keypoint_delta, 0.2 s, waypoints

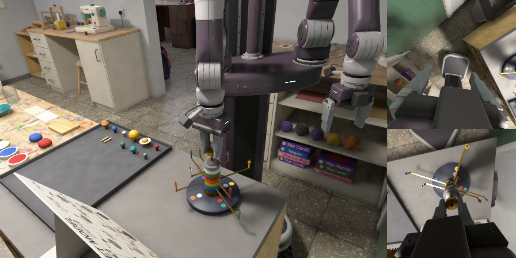R 27 443 614, 0 100 0, 80 0 -60, 29. L 409 403 657, 0 100 0, -99 0 -14, 94. Base. Camera 621, -3 51 86, 100 6 0

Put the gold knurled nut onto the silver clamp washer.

R500505500508500494492500506 L500500500500500500500500500
